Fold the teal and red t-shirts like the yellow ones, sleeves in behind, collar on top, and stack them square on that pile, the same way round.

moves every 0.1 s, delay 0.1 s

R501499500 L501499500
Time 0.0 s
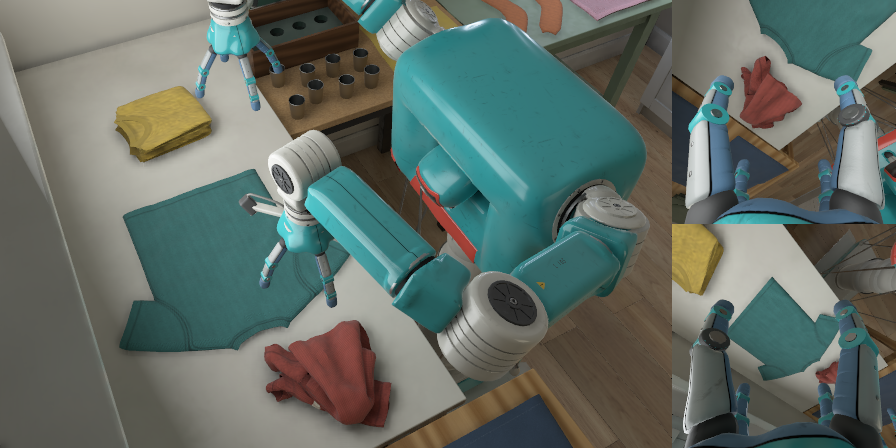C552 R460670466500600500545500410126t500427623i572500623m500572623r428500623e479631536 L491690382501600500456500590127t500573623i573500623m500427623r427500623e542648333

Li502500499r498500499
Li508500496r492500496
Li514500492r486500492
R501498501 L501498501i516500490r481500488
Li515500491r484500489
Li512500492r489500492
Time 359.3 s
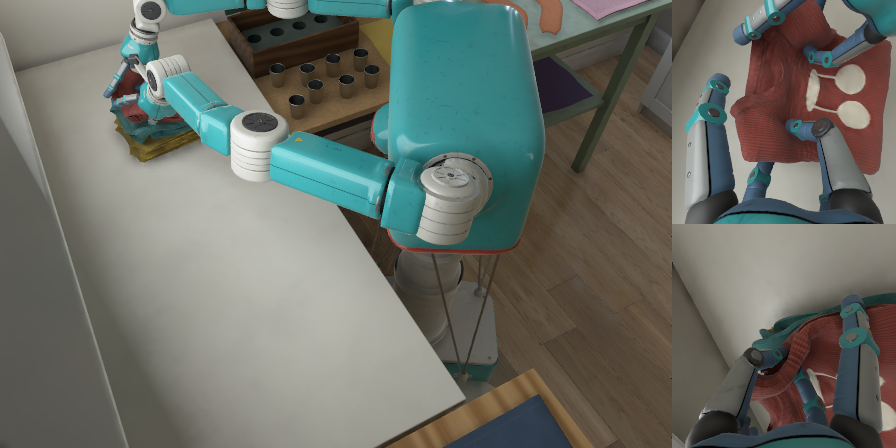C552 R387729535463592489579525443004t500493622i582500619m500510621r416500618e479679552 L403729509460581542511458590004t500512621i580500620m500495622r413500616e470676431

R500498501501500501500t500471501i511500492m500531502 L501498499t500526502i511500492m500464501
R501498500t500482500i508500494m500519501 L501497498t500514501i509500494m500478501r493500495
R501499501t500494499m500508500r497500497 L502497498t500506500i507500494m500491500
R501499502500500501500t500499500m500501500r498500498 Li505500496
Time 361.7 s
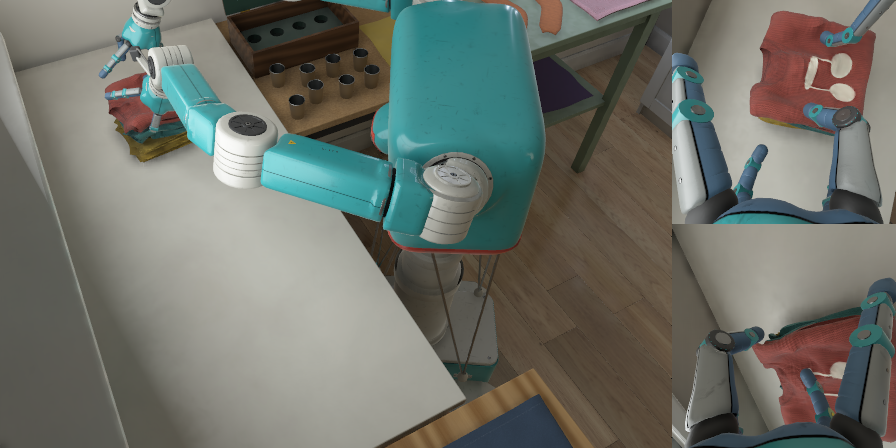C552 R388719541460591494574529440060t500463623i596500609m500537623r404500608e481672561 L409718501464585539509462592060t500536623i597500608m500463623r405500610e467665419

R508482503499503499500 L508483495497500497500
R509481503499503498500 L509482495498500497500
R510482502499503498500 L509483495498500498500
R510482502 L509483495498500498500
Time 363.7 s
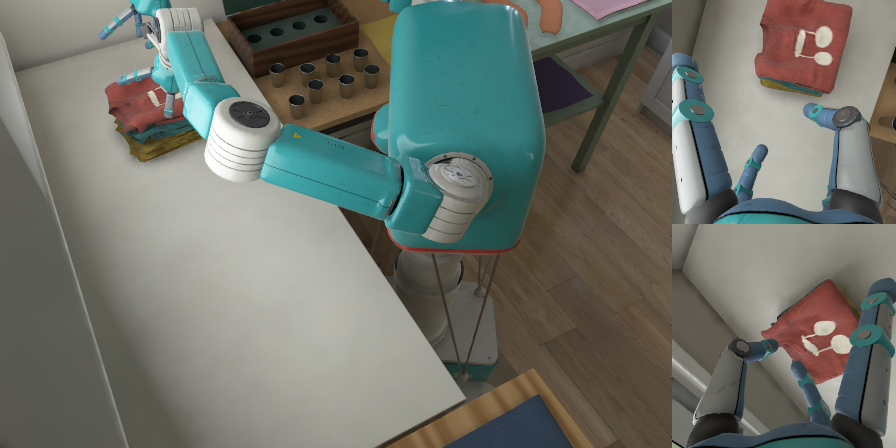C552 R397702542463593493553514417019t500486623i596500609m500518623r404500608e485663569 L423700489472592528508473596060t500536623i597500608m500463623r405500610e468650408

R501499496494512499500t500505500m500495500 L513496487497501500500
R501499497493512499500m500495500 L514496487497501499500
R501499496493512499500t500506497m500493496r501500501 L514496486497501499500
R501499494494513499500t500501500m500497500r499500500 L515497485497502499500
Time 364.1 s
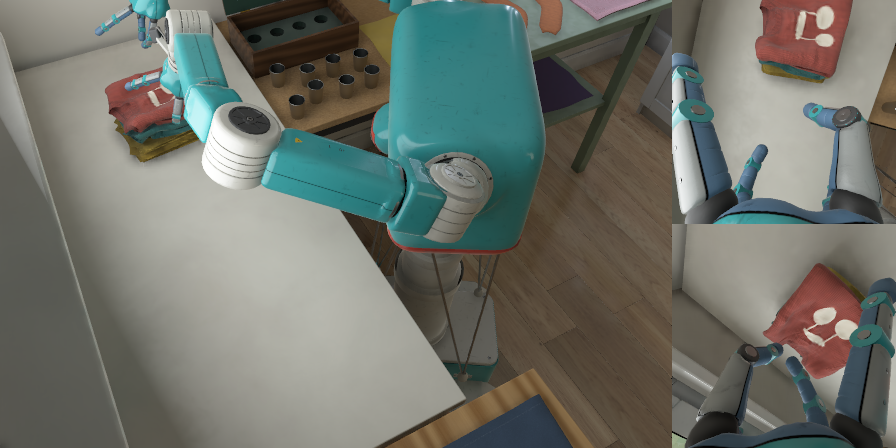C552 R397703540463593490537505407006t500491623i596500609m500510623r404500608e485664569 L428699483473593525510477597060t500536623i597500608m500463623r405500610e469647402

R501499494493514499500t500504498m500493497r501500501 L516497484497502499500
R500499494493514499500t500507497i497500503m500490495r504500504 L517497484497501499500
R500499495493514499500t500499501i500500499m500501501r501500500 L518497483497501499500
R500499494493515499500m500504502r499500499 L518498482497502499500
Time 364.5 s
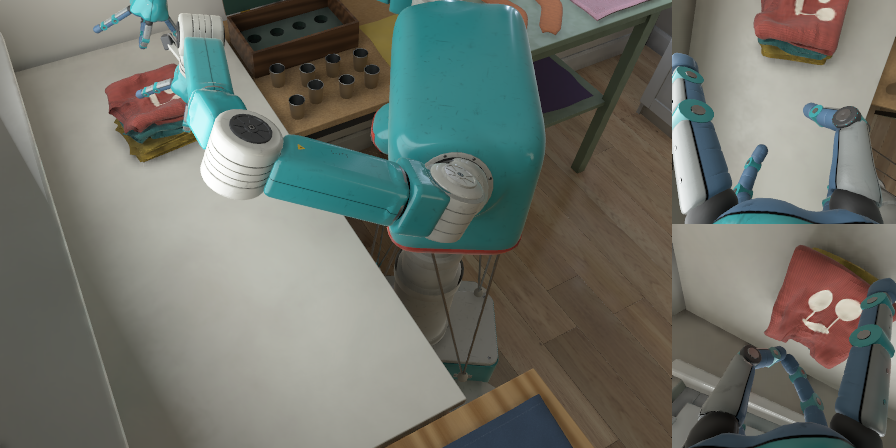C552 R397703537463592488516494401000t500494621i594500610m500505621r407500611e485665569 L435699476475594521512481598060t500536623i597500608m500463623r405500610e470645395

R500500494492515499500i502500498e501497500 L518498482497502499500
R500500493492515499500e501498500 L518498482497501498500
R500500493492515498500 L519499481497500498500
R500502493491515497500 L519500481497500498500
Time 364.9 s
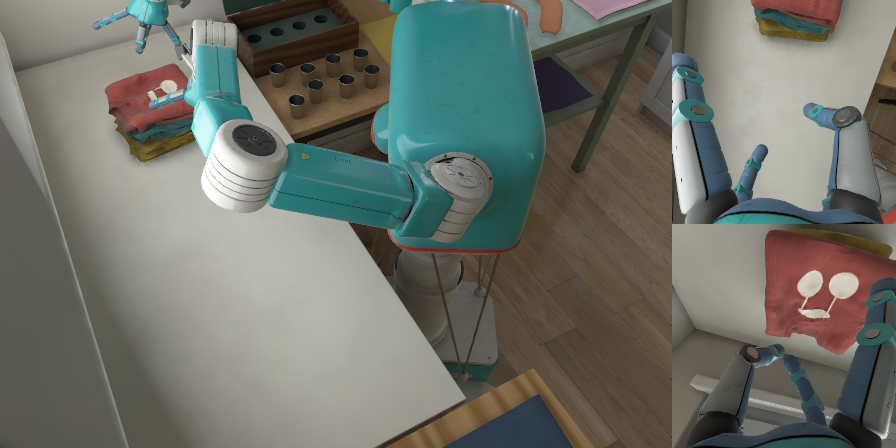C552 R397704534462591486493482402004t500491623i597500608m500509623r404500609e485664568 L443698467477596518513485598060t500536623i597500608m500463623r405500610e472642387

R500502493491515497500 L519500480497500498500
R499502492491515497500 L519500480497500498500
R498503491492515497500 L520501480497500499500
R498504491492515498500 L519502480497500499500
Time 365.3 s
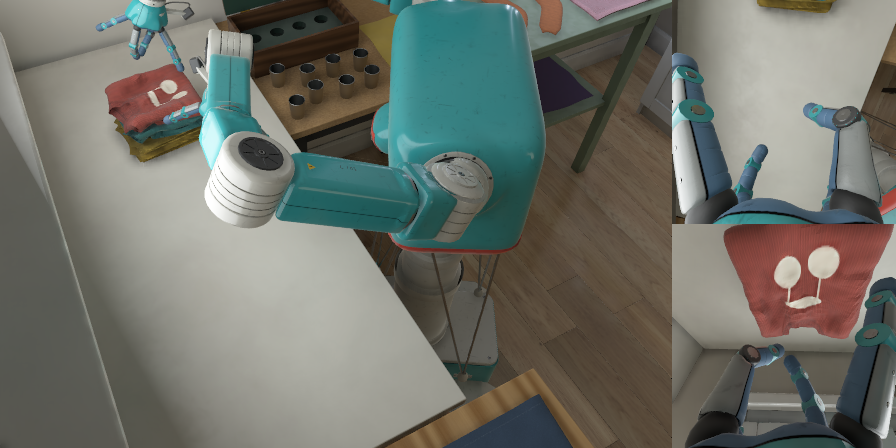C552 R396706531462591482469470410005t500491623i596500608m500509623r404500609e484666566 L451699458479597513513489599060t500536623i597500608m500463623r405500610e474641380

R498505491492514498500 L519503480497500498500
R498505491492513497500 L519504481497500498500
R497505491492513497500 L518504481497500498500
R497505492492513498500 L517503481498499498500
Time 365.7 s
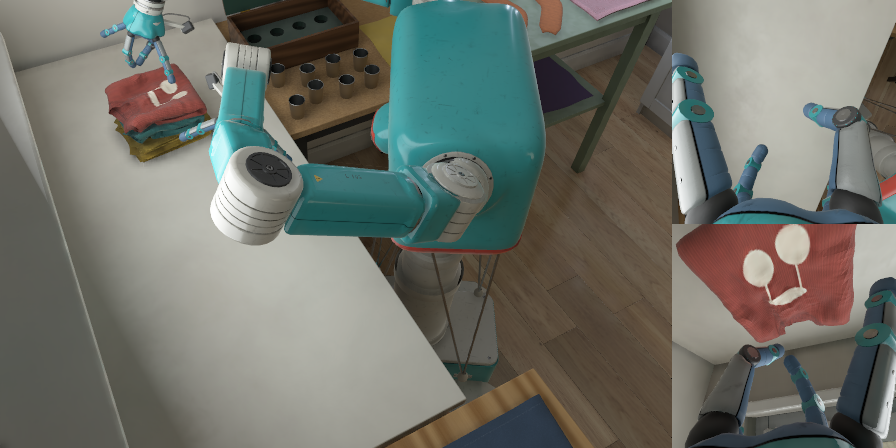C552 R394708527462590479450461423005t500491623i596500608m500509623r404500609e482668564 L459701449481598509513493599060t500536623i597500608m500463623r405500610e477640373

R498505492493512498500 L517503482498499498500
R498504492494511498500 L516504483498500499500
R497505492494511498500 L515504484498500499500
R497505492494510499500 L515503485498500499500
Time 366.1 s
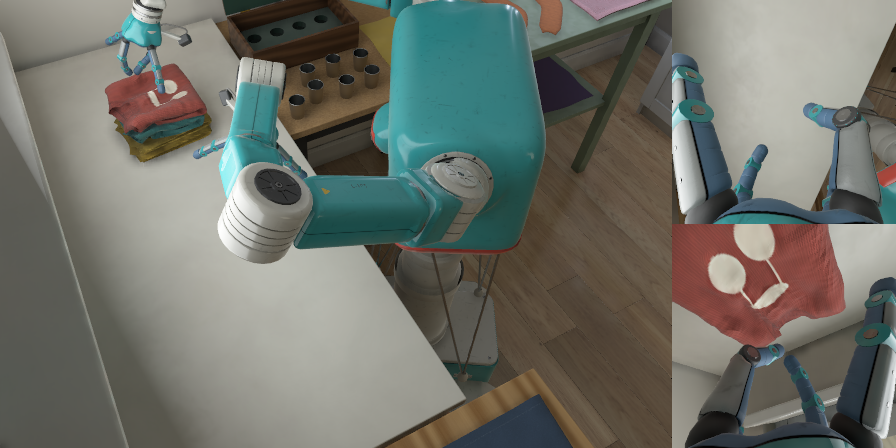C552 R393711523461589477436456437005t500491623i596500608m500509623r404500609e481670561 L465704441483598506512496599060t500536623i597500608m500463623r405500610e480640366

R498504493494509499500 L514503485498500499500
R499503494495509498500 L513503486498500499500
R498503494496508498500 L511503488498500499500
R498503494496506499500 L510503490498500499500
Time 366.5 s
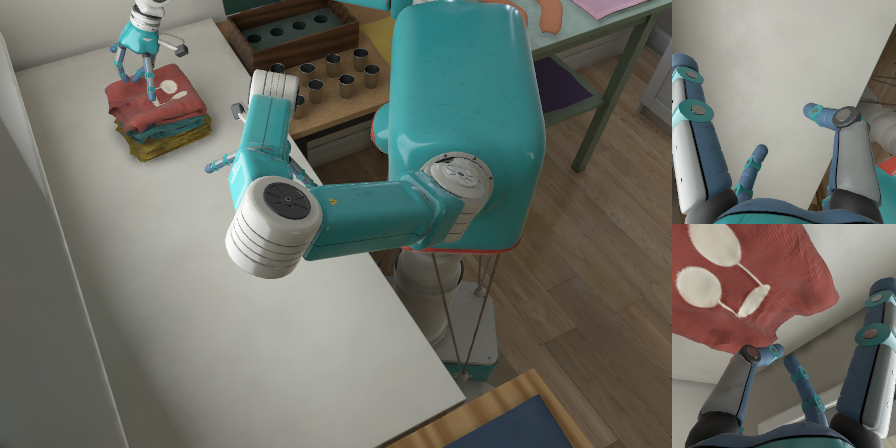C552 R391714520460588475427453450005t500491623i596500608m500509623r404500609e481672559 L470705435484599503512499599060t500536623i597500608m500463623r405500610e482641361

L506501494
R501499499499501500500 L503499498
hold
hold
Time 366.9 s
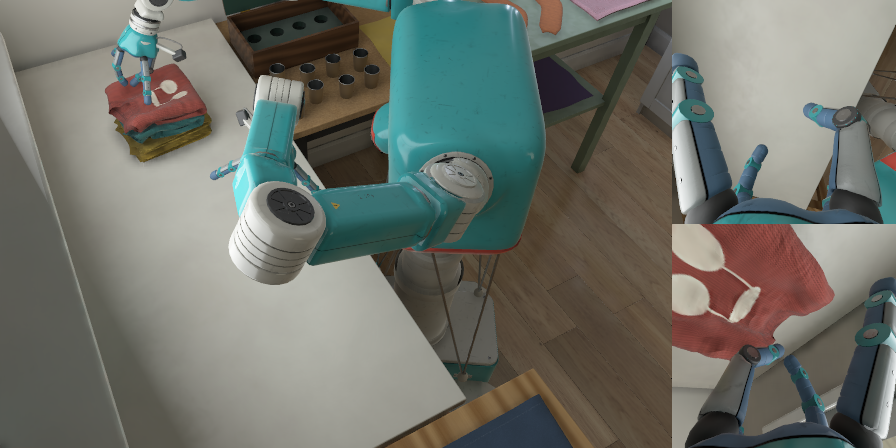C552 R391714519459588474425452454005t500491623i596500608m500509623r404500609e481673559 L472706433485599502512500599060t500536623i597500608m500463623r405500610e483641360

Ri495500504r503500502
Ri487500509r512500509
Ri487500509r513500509
Ri487500508r513500509
Ri488500507r510500506
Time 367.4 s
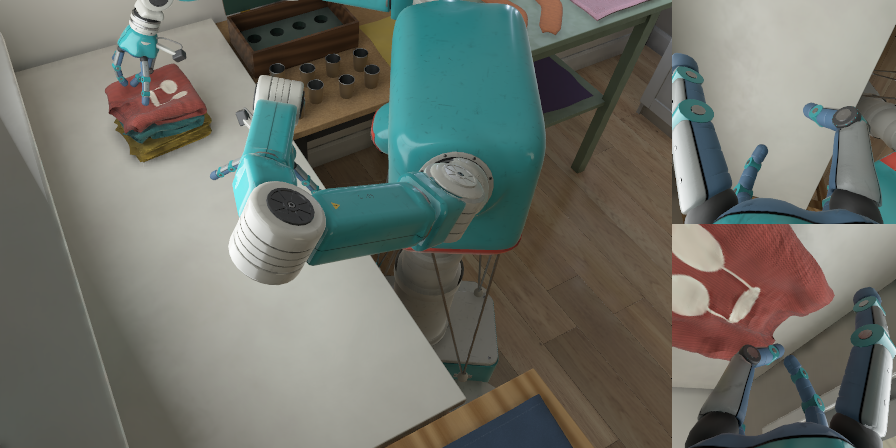C552 R391714519460588474425452454005t500491623i584500617m500509623r416500617e481673559 L472706433485599502512500599060t500536623i597500608m500463623r405500610e483641360

Ri490500505r508500504
Ri492500503
Ri495500502r504500501
Ri495500501r504500501
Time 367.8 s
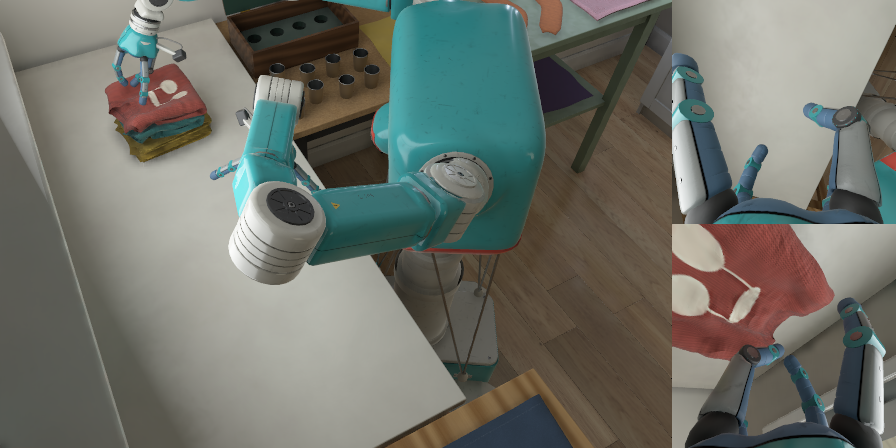C552 R391714519460588474425452454005t500491623i573500622m500509623r424500621e481673559 L472706433485599502512499599060t500536623i597500608m500463623r405500610e483641360

Ri495500501r504500501
Rr505500501
Ri495500501r505500501
R501499500i495500500r505500501
R501501500r505500501
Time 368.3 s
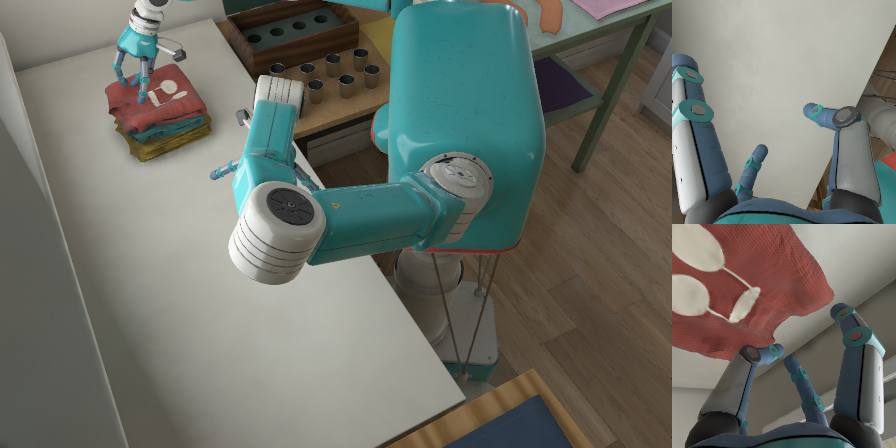C552 R391714519460588474425452454005t500491623i567500623m500509623r430500623e481673559 L472706433485599502512499599060t500536623i597500608m500463623r405500610e483641360

R501504499r505500501
R501507499r504500500e501500501
R501508499e501501501
R500508499
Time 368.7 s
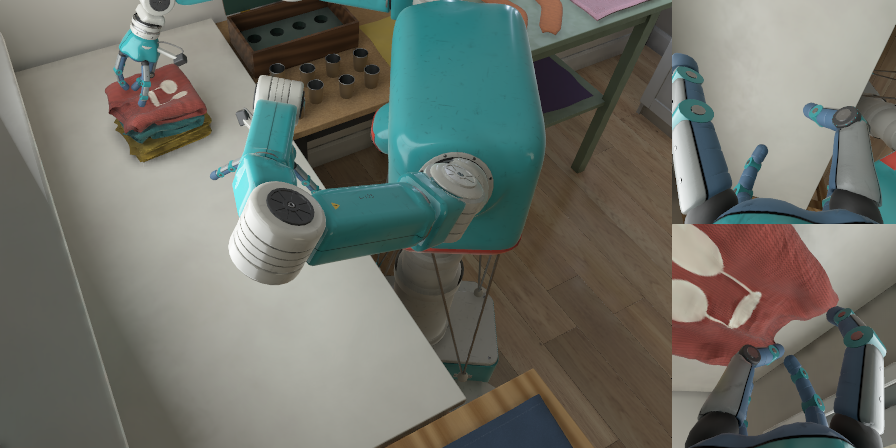C552 R391718519459588474425452454005t500491623i564500623m500509623r436500623e481673559 L472706433485599502512500599060t500536623i597500608m500463623r405500610e483641360

R500510498
R501511499
R501511499
R501511500
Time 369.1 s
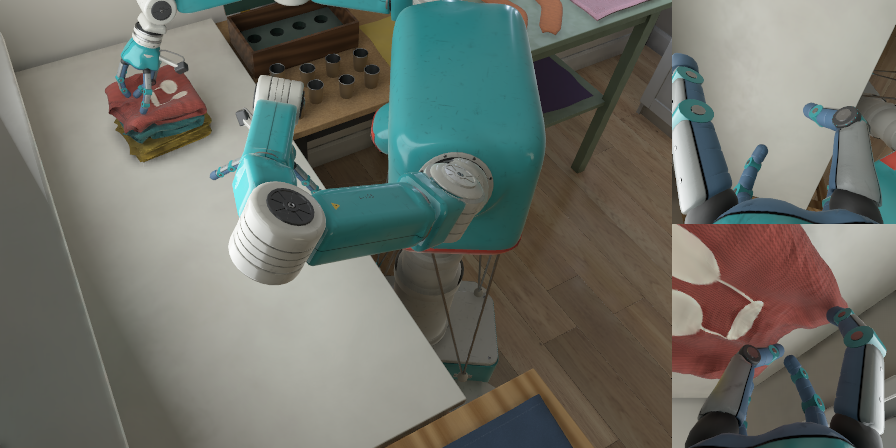C552 R391723518459588474425452454005t500491623i564500623m500509623r436500623e480676559 L472706433485599502512499599060t500536623i597500608m500463623r405500610e483641360

R501511500
R501511500
R501510500
R501509500
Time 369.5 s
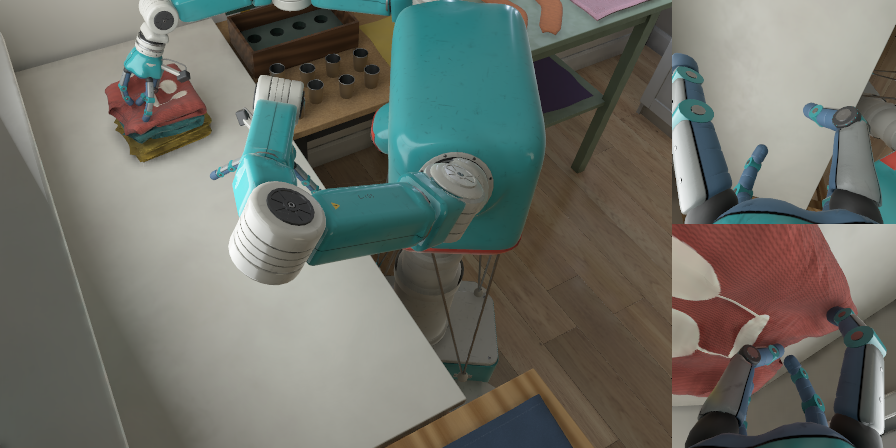C552 R391729518459588474426452454005t500491623i564500623m500509623r436500623e480679559 L472706433485599502512499599060t500536623i597500608m500463623r405500610e483641360

R501508500
R501507500
R500505500
R500502500
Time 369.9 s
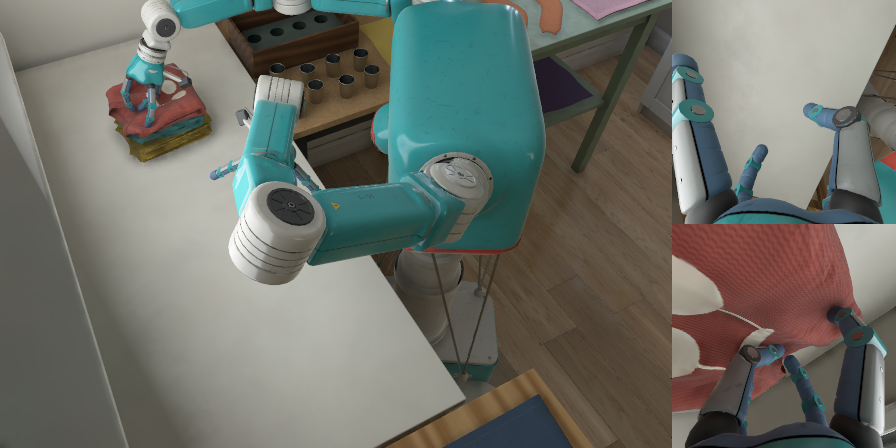C552 R391732518459588474425452454005t500491623i565500623m500509623r436500623e480682559 L472706433485599502512499599060t500536623i597500608m500463623r405500610e483641360

R501500500
hold
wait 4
R501494500
R501490500
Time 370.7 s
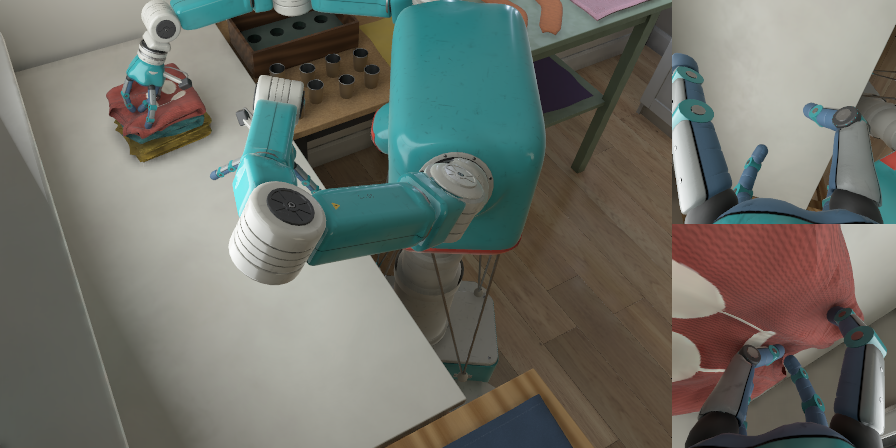C552 R391732518460588474425452454004t500491623i565500623m500509623r436500623e480681559 L472706433485599502512499599060t500536623i597500608m500463623r405500610e483641360

R501486500
R500484500
R500482500
R501481500
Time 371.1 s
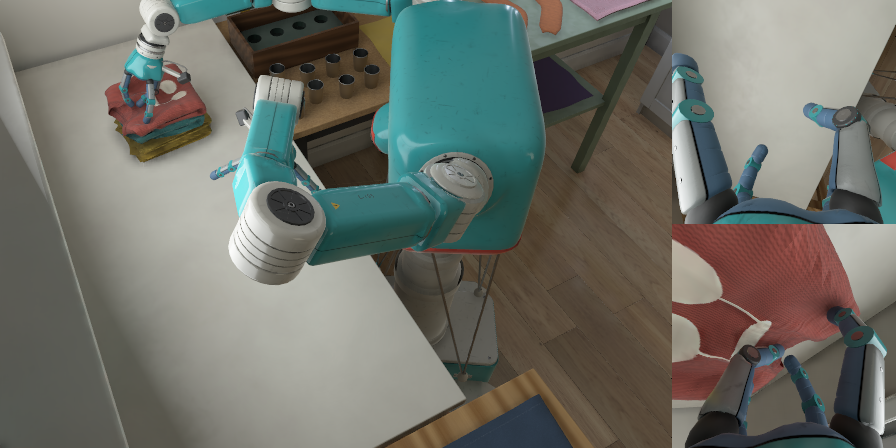C552 R391727518459588474426452454005t500491623i565500623m500509623r436500623e480678559 L472706433485599502512499599060t500536623i597500608m500463623r405500610e483641360

R502480500
R503480500
R504481501
R505482502
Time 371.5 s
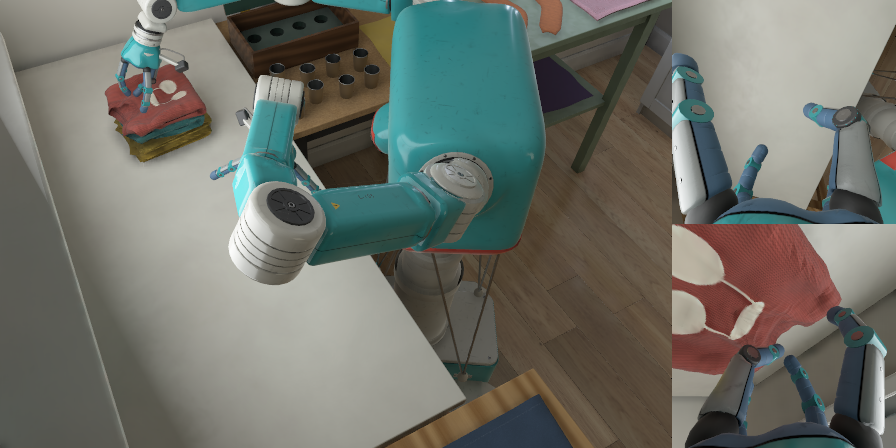C552 R391719518459588474425452454005t500491623i565500623m500509623r436500623e481675560 L472706433485599502512499599060t500536623i597500608m500463623r405500610e483641360

R505483502e502489506
R505485502 Le501498500
R505487503
R505488502
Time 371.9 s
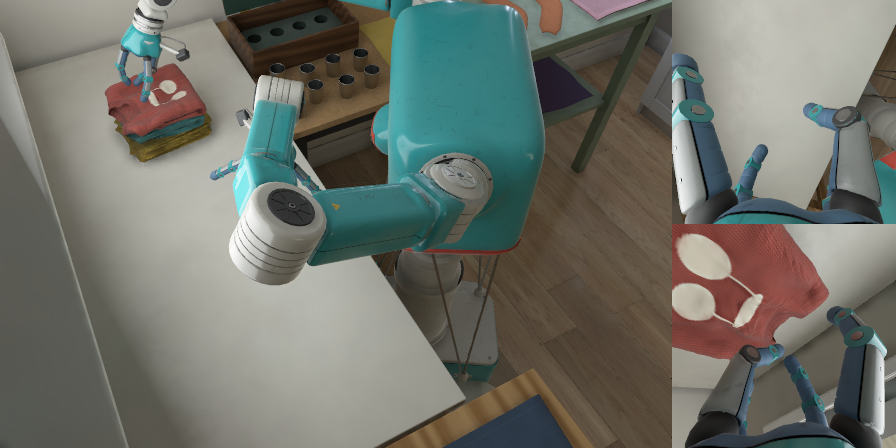C552 R393713520459588474425452454005t500491623i565500623m500509623r436500623e482670563 L472706433485599502512499599060t500536623i597500608m500463623r405500610e483640360

R504494501
R502497500
hold
hold
R503496501501500500500t500491500i530500487m500509500r470500488 L502498499t500509500m500492500
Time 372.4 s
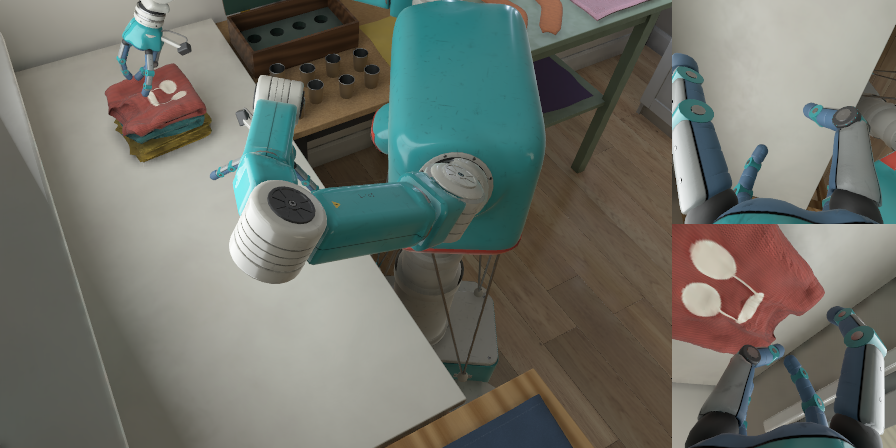C552 R394711520459588474425452454005t500491623i565500623m500509623r436500623e482670564 L472706433485599502512499599060t500536623i597500608m500463623r405500610e483640360

R506493501t500483500m500517500 Lt500517500m500483500
R508490501501500500500t500476500i526500487m500524500 L503497498t500522500m500478500
R509490501501500500500t500475500i511500492m500528500r491500493 L503497498
R509489502502500499500t500472500i504500497m500530501 L503497497
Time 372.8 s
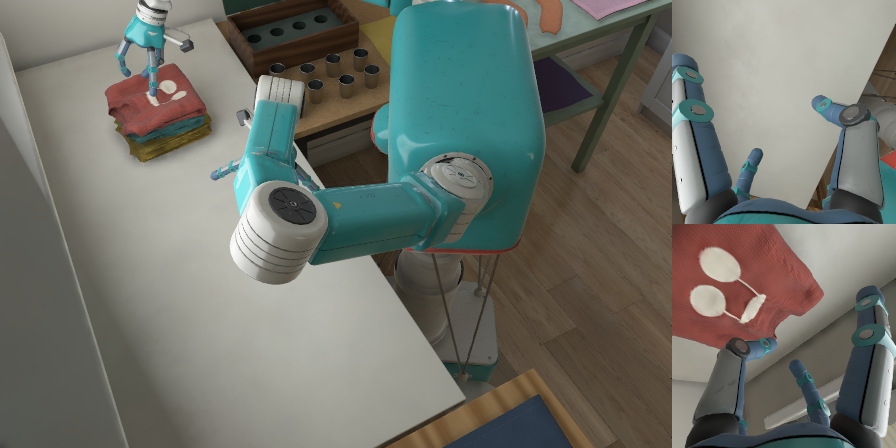C552 R396708520460588476425453453039t500473623i593500611m500525623r408500612e484668566 L472705433485599502512499599094t500554624i597500608m500447623r405500610e484640360

R510489502502499499500t500472500i502500498m500530500r497500497 L504497497
R512489501502499499500i501500499 L504497497
R513489501r498500498 L504496498
R514488501502500499500r498500498 L504496497
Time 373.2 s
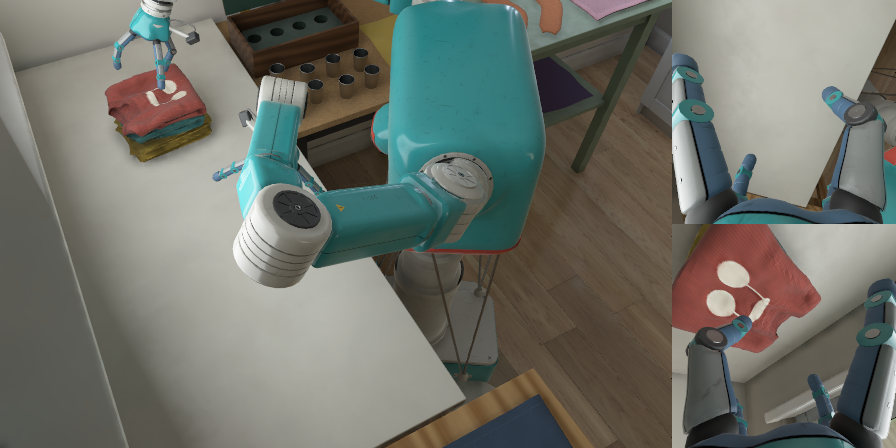C552 R401704521461589478425455451100t500443624i595500609m500556624r408500613e485665569 L474705431485599502512500599105t500559623i597500608m500441623r405500610e485640358

R514488502502499499500r498500498 L504496497
R515489501502499499500 L505496496
R516489501502499499500 L505497496
R518490501502499499500r496500497 L505497496
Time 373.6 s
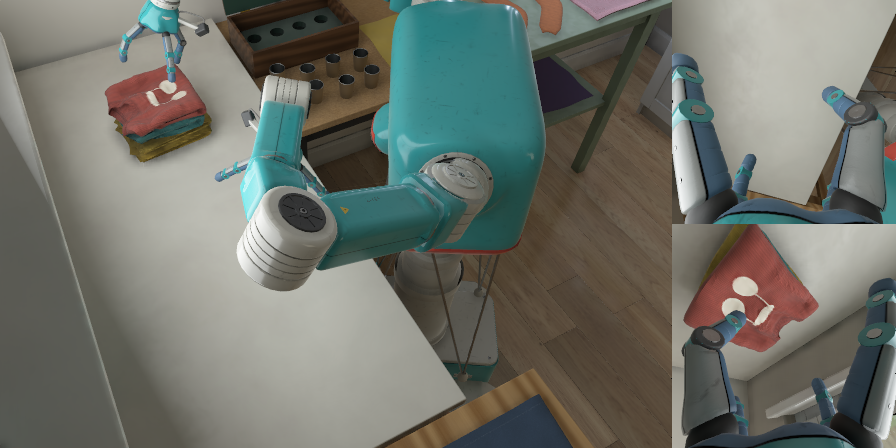C552 R407700522463591480425458449105t500441624i596500608m500559623r410500614e488662573 L475704430485599502512499599106t500559623i597500608m500441623r405500610e487639357

R518491501502500499500 L505496496
R519492501503500499500 L505496496
R519493500503499499500r497500497 L505496495
R520494500502498498500r497500497e507492508 L505496495
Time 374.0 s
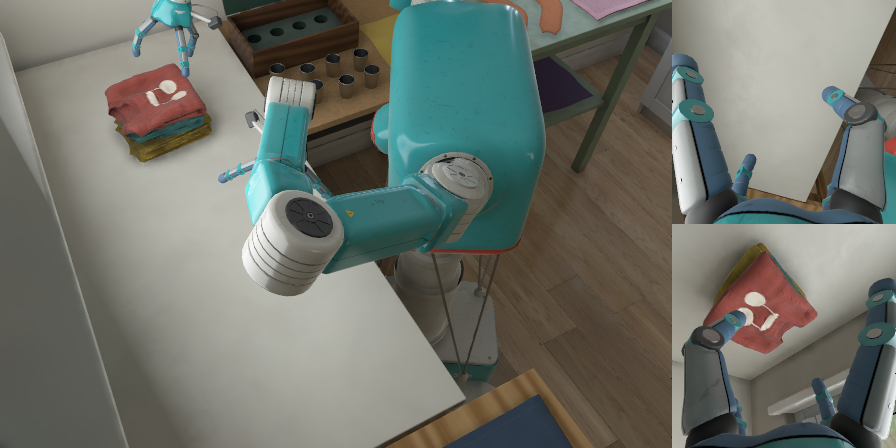C552 R415697522464592483425461447105t500441624i596500608m500559623r407500611e491659577 L477703428485599502512499599106t500559623i597500608m500441623r405500610e488639355

R520495500502498498500r497500497 L506496495
R520496500503498498500r498500498 L506496495
R521496499503498498500 L505496495
R521496498503499498500 L505496495
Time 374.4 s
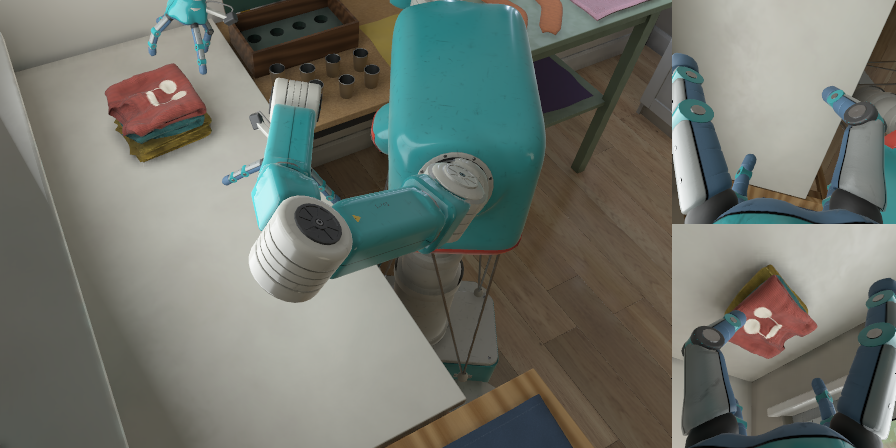C552 R424695522467593486425465443105t500441624i596500608m500559623r408500612e494656580 L479701426485599502512499599106t500559623i597500608m500441623r405500610e491639352

R521496498503499498500r496500496 L506496495
R522496498503498498500 L505496495
R521497498502498498500 L505496495
R520497498502499498500 L505497495
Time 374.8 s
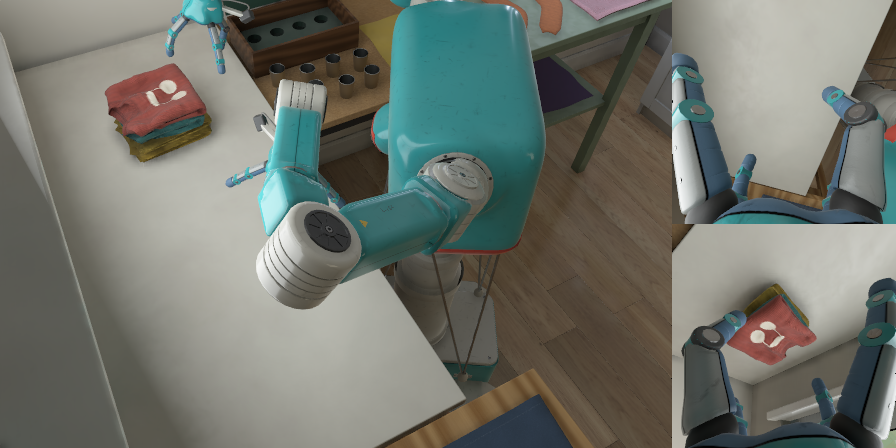C552 R433694521470595489426470440105t500441624i596500608m500559623r408500612e496654582 L481700423485599502512499599106t500559623i597500608m500441623r405500610e493639350

R520497498502499498500 L505497495
R519498498502498498500 L504497495
R518498498502499498500e504493502 L504497496
R516498497502499498500 L504497496
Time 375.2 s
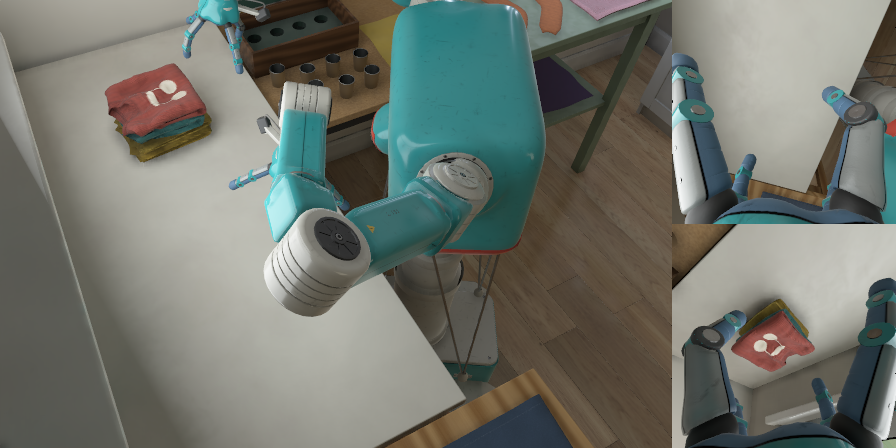C552 R441694520473596492426474438105t500441624i596500608m500559623r408500612e498652584 L482699421485599502512499599106t500559623i597500608m500441623r405500610e495639348

R515498497502499498500 L504497496
R514499498 L504498497
R512498499501499499500 L503498498
R508498500 L502498498
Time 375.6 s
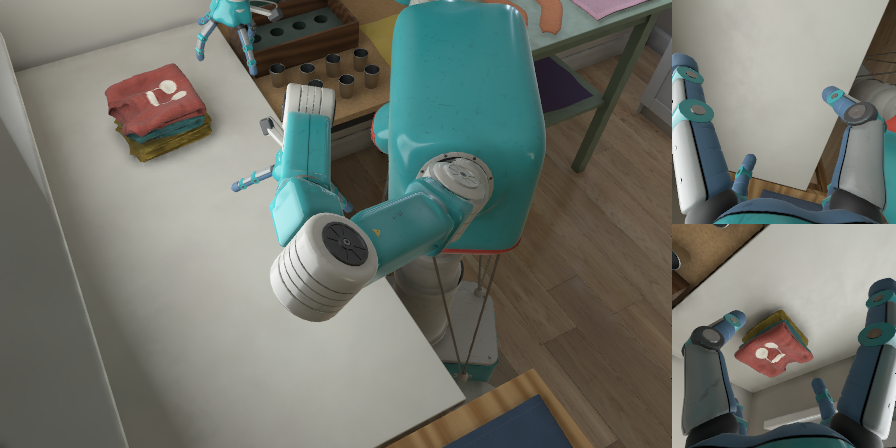C552 R447694519476597494426477436105t500441624i596500608m500559623r408500612e499651584 L484699420485599502512499599106t500559623i597500608m500441623r405500610e497639346

L501498499
hold
hold
hold
hold
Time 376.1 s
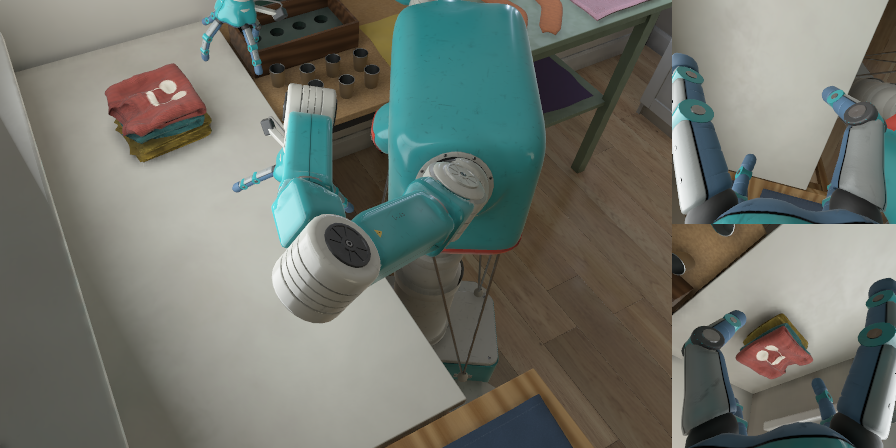C552 R449694519476597494427478436105t500441624i596500608m500559623r408500612e499651584 L484698419485599502512500599106t500559623i597500608m500441623r405500610e497639346

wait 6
L500499499
hold
L501499500
hold
L501499500
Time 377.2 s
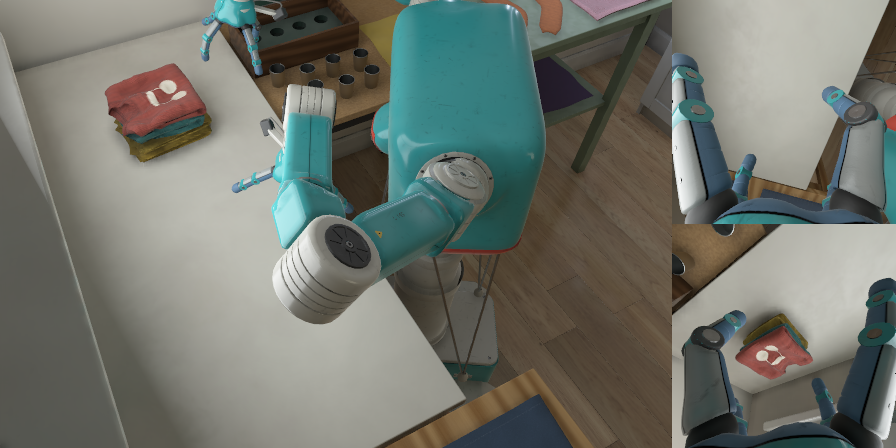C552 R449694519476597494427478436105t500441624i596500608m500559623r408500612e499651584 L484699419485599502512500599106t500559623i597500608m500441623r405500610e497639346

hold
hold
hold
hold
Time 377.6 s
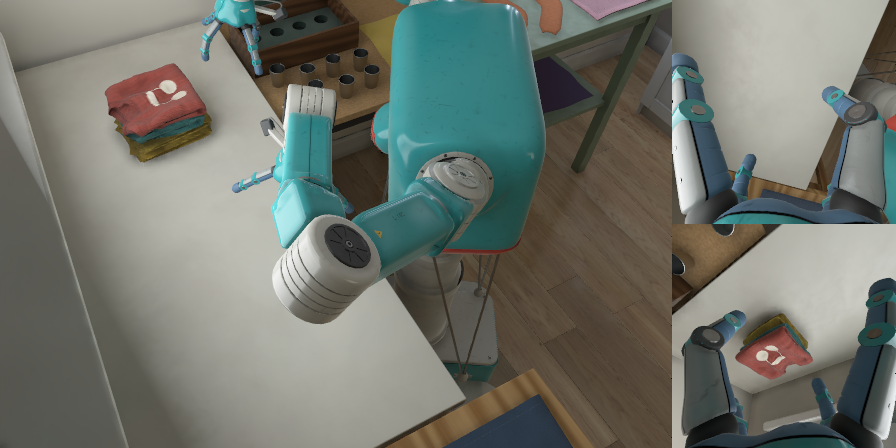C552 R449694519476597494427478436105t500441624i596500608m500559623r408500612e499651584 L484699419485599502512499599106t500559623i597500608m500441623r405500610e497639346

done
